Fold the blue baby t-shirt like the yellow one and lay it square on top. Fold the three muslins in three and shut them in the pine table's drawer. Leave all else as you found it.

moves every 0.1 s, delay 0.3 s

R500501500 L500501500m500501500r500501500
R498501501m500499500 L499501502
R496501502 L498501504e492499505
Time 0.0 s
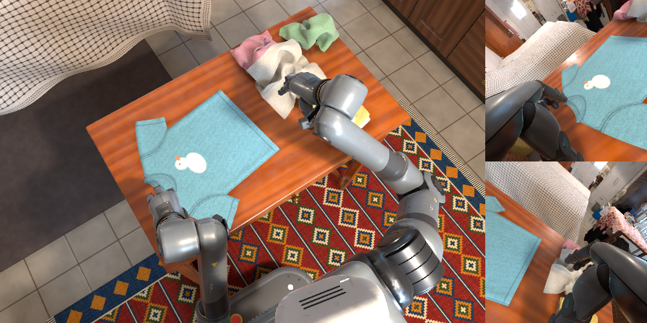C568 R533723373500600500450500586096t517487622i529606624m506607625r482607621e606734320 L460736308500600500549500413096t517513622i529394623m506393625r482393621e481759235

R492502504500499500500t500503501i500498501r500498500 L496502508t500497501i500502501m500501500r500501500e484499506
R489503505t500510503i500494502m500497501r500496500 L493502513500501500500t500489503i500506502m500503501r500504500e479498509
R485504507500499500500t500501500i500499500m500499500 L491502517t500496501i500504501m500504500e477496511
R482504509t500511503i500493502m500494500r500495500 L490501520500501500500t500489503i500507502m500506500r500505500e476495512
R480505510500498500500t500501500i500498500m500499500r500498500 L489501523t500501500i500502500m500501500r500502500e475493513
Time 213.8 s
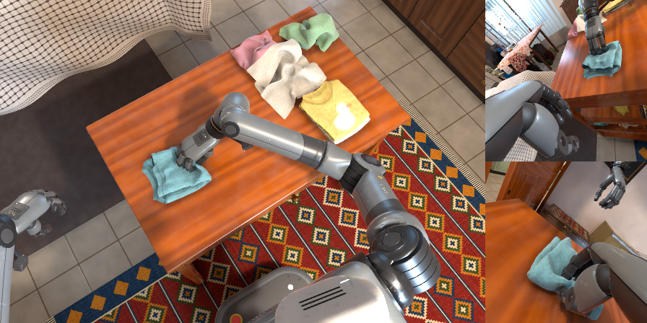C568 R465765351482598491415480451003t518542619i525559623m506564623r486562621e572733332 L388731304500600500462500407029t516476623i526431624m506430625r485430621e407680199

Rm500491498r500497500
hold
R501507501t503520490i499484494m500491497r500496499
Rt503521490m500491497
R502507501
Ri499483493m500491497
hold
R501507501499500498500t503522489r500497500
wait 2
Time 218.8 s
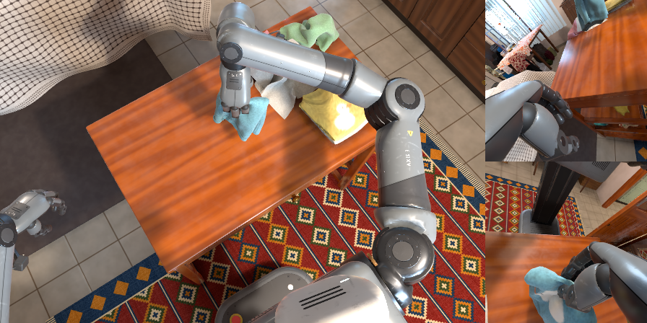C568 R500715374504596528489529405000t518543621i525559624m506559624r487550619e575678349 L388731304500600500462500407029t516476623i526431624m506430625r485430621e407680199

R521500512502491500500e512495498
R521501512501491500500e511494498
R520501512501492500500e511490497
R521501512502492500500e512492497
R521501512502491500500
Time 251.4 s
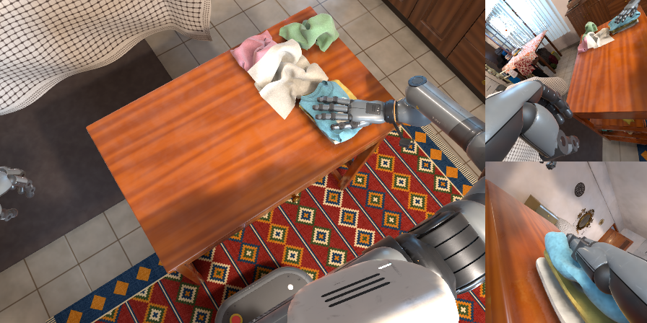C568 R570768382454588508413453515028t558603574i533643597m506653601r478644597e627682313 L388693304500600500462500407029t516476623i526431624m506430625r485430621e407642199

R500506500t501500500
R500505500
hold
R501505501
Rm500499501
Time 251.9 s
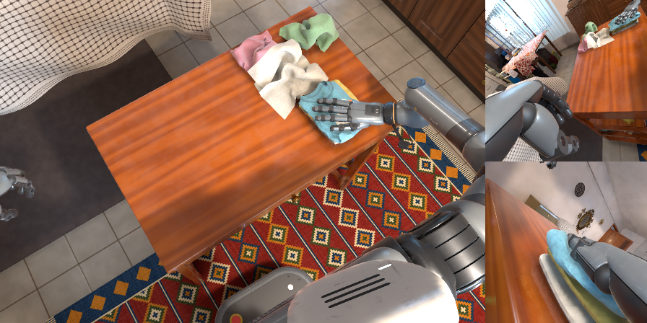C568 R570770382453588508413453515028t557603573i533643596m506653601r478644597e625684313 L388693304500600500462500407029t516476623i526431624m506430625r485430621e407642199

R500505500
R500506500r500500501
hold
Rt501499501i500499501
R501505501m500499502
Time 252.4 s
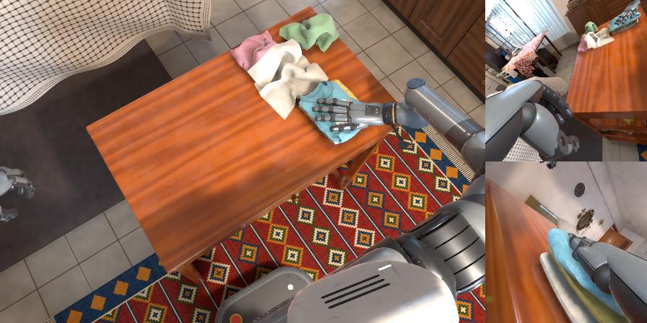C568 R570770382453588508413452515028t558604574i533643596m506653601r478644596e625684313 L388693304500600500462500407029t516476623i526431624m506430625r485430621e407642199

hold
hold
Ri500499502m500498502r500499501
R500502501500500500500
R500500500i500498502
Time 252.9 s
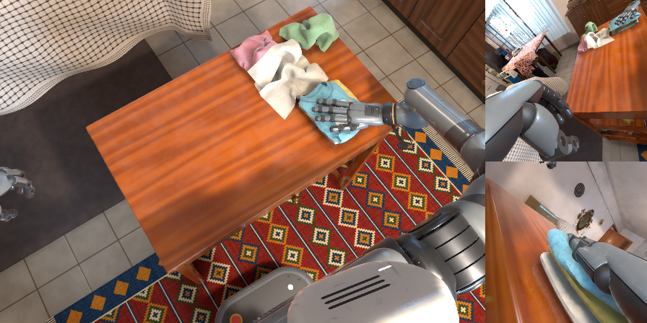C568 R570771382453588508413452515029t558603574i533643596m506654601r478645597e625685313 L388693304500600500462500407029t516476623i526431624m506430625r485430621e407642199

R501499500500500498500
R501493500e509494493
R501486499r500500499e511494490
R500479499t500500499e513491488
R500475499500500499500i500501499m500501499r500501499e514489488
